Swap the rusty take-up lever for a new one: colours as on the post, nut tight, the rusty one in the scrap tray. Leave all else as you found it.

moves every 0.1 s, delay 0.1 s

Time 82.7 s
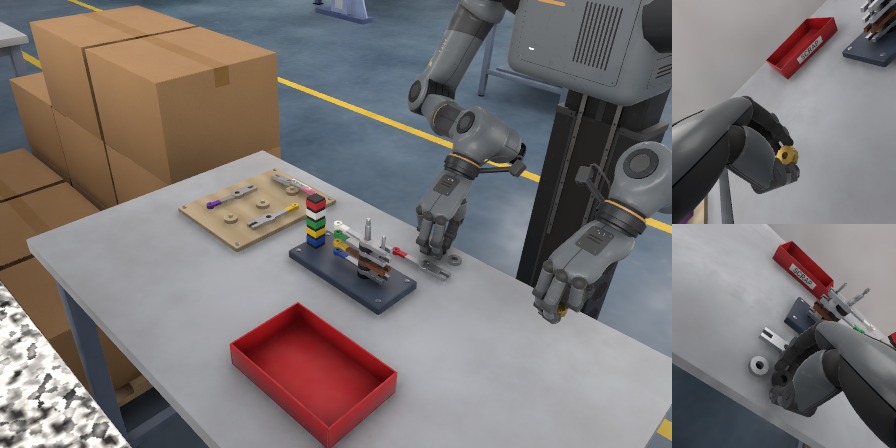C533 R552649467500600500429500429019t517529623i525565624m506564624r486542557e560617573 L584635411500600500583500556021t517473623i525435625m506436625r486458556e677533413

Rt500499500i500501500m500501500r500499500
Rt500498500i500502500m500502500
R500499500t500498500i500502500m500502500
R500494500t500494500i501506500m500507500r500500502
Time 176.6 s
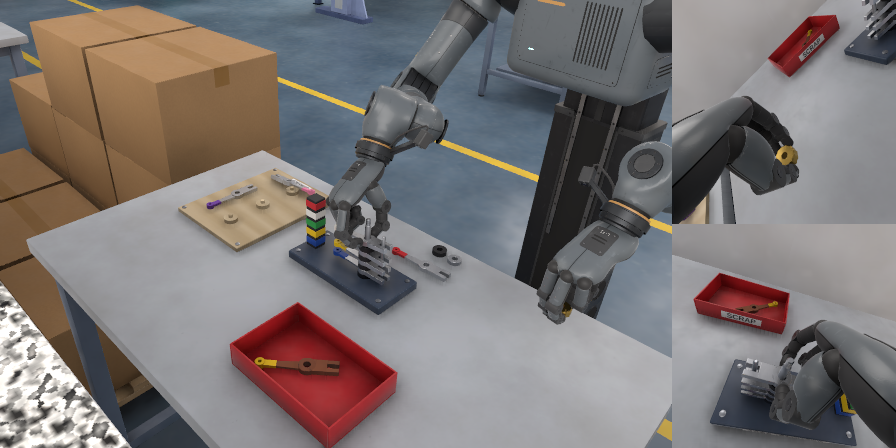C533 R515632446522594476415507448011t517527608i525563610m506545564r486543556e546609557 L586635411500600500582500558021t516473623i525435625m506436625r486458556e679534415

R500496500t500497500i500502499
R500490500t500497500i500503500
R500483500t500492500i501509500m500499504r500498504e493495499
R500478500t500491500i501511500m500499507r500497506
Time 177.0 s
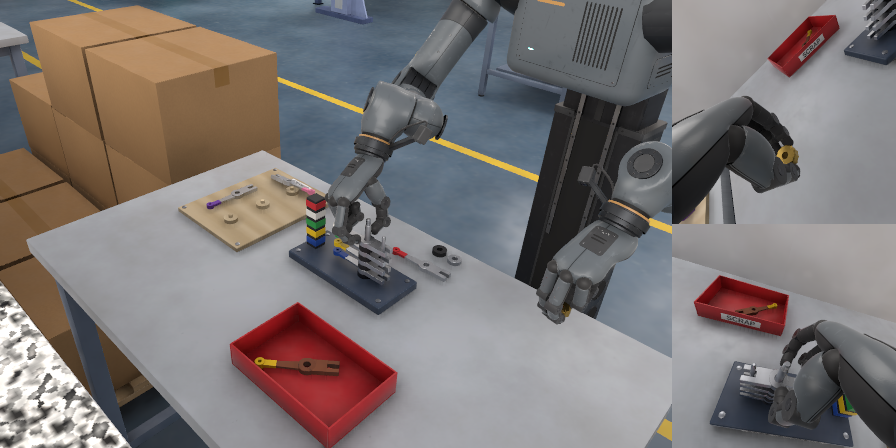C533 R515629446523594476415507448016t517523608i526567609m506545564r486543556e546608556 L586635411500600500582500558021t517473624i525435625m506436625r486458556e679534415

R500475500t500494500m500499507r500498507
R502473501t500498500m500500506r500499506
R511476506m500500504r500500504
R521482512500499500500m500500503
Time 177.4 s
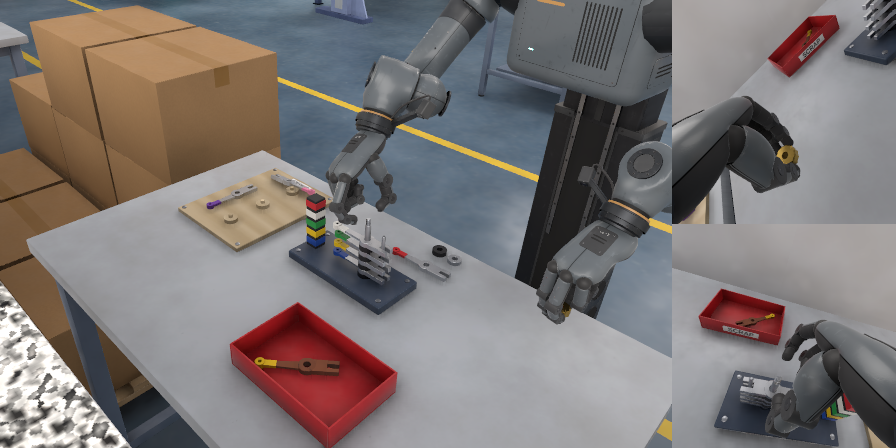C533 R517617447522594476415507447028t517516608i527577609m506543573r487540565e543606555 L586635411500600500582500558021t517473624i525435625m506436625r486458556e679534415

R532494519r500500501 Lt501484495i500509497
R539505524500499500500r500500501
R542511526
R542514525501498500500e516512527
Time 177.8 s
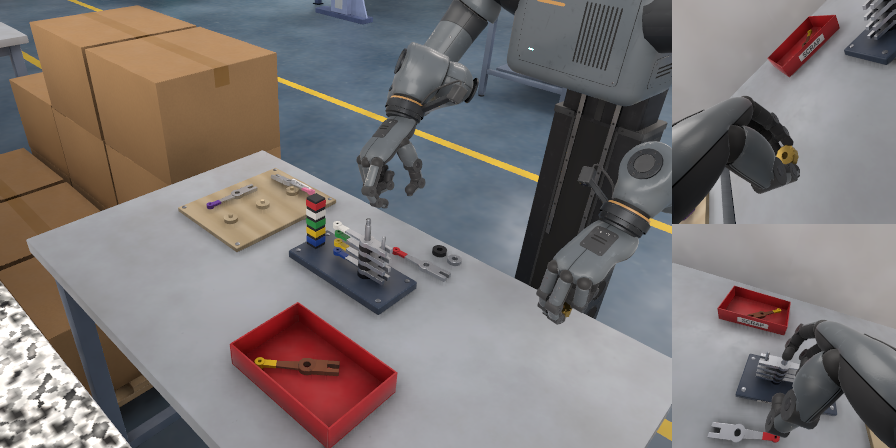C533 R530617455522594476416506446028t517516608i527577609m506543574r487540566e547610560 L586635411500600500582500558021t517473623i525435625m506436625r486458556e679534415

R540519524
R536525522501498499500
R529534517500499499500
R521541512
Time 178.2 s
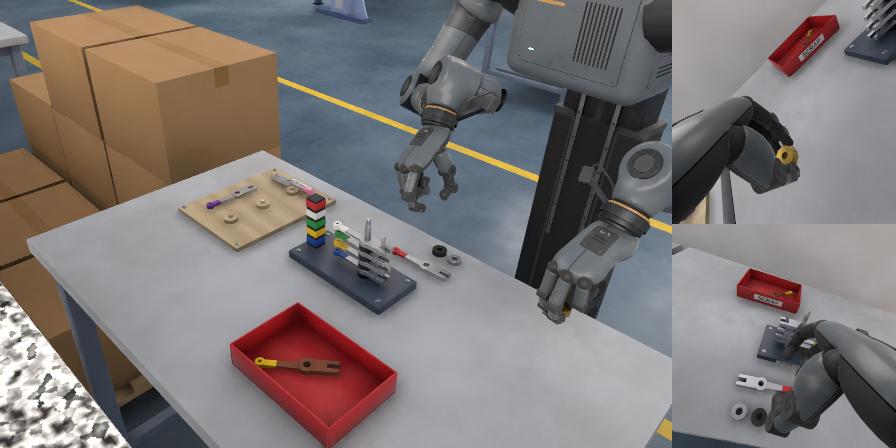C533 R548629466523595477417507445028t517516608i527577609m506543574r487540567e557616575 L586635411500600500582500558021t517473623i525435624m506436625r486458556e679533415

R512543507
R505540503e507501513
R501530501
R499519500
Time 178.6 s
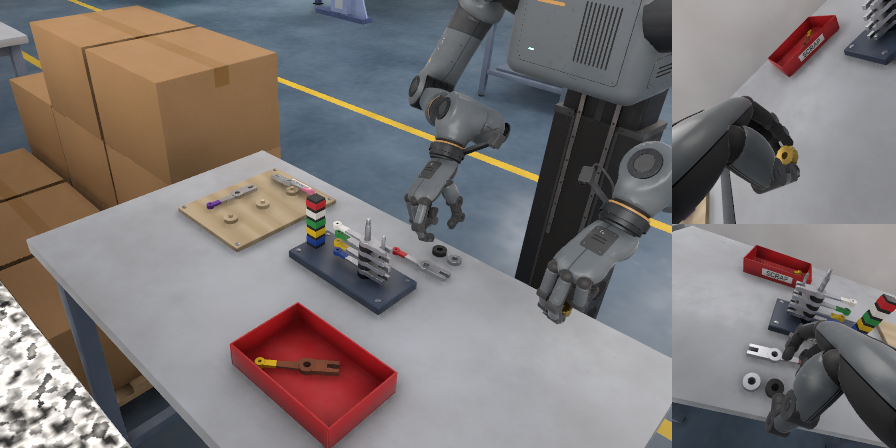C533 R551644467523595477417507445028t517516608i527577609m506543574r487540567e561617581 L586635411500600500582500558021t517473623i525435624m506436625r486458556e679534415

R500509500
hold
hold
hold
R501506500t500505500i499495500
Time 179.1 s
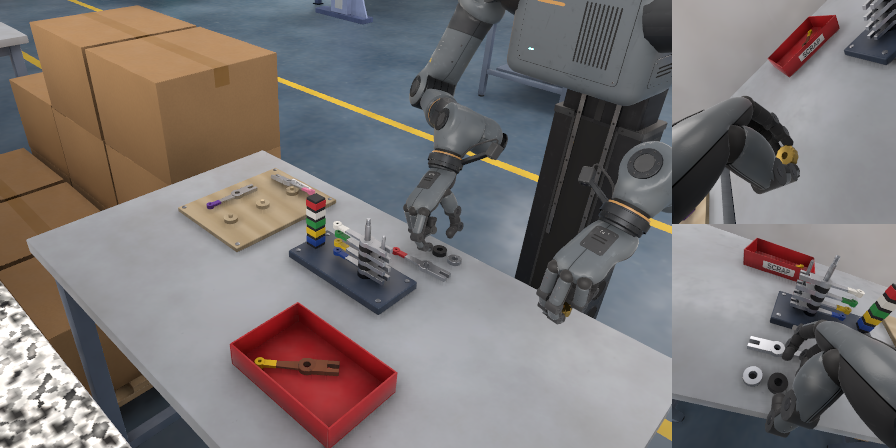C533 R551648467523594477417507445028t517516608i527577609m506543574r487540567e562617582 L586635411500600500582500558021t517473623i525435624m506436625r486458556e679534415

R502511501
R501514501i499495500
R500512500t500503500i499495500
R500508500i499495500
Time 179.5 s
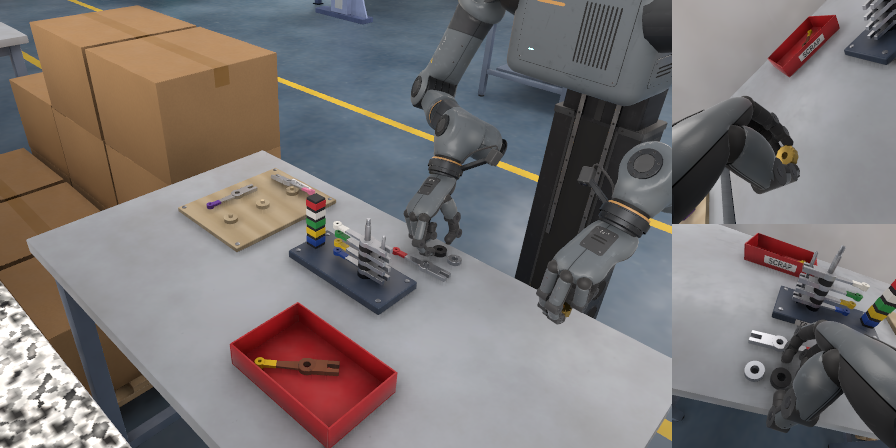C533 R551652468523594477417507444021t517520608i526572609m506543574r487540567e563617583 L586635411500600500582500558021t517473623i525435624m506436625r486458556e679534415

Rt500502500i499495500
Rt500503500i499495500
Rt500503500i500495500 Lt500484496i500508498
Rt500504500i500495500
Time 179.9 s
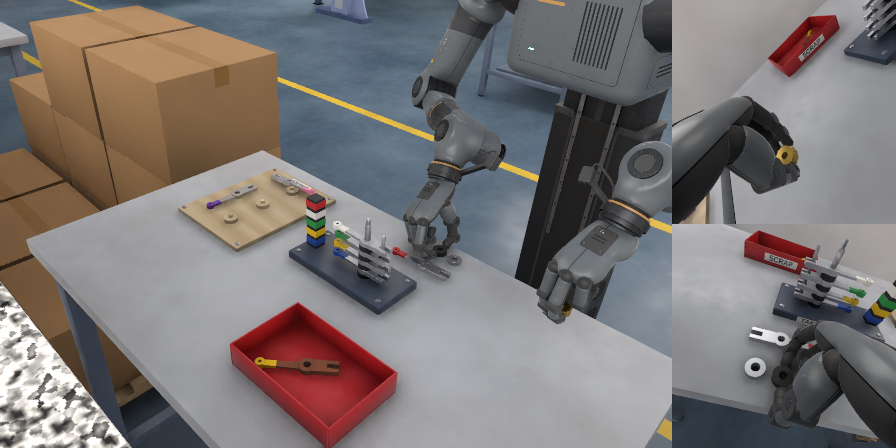C533 R551653467523594477417506444015t517523608i526565609m506543574r487540567e563617583 L586634411500600500582500558021t517473623i525435624m506436625r486458556e679534415

Rt500500499i500499500
Rt500504499i500497498m500500499r500500498
Rt501508497i500493496m500500497r500500497
Rt501509497i500492496
